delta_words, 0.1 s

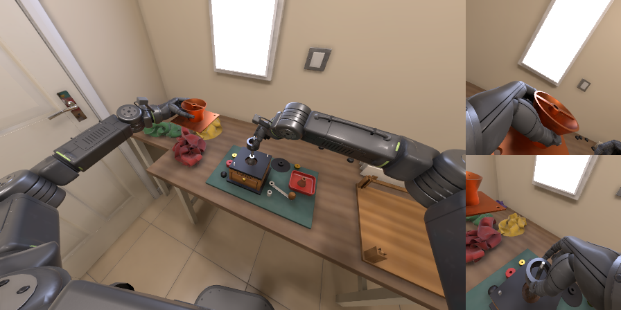R 77 360 434, -43 90 8, 18 0 98, 28, tips 11 11 105, 12 66 105, 5 38 53, -9 36 47, -18 35 43. L -144 283 524, 97 23 -2, -6 15 -99, 61, tips 12 -1 105, 17 -81 107, 3 -68 107, -10 -70 102, -24 -76 91. Base. Camera 574, 0 70 71, 100 0 0

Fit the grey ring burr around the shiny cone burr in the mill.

R down 40 near 1 close 15t502517498i502485497m500500500r500500500l500500500 L up 1 tipaway 0 close 15t501483500i501503501m501512498r500500500l498500500 B500500500
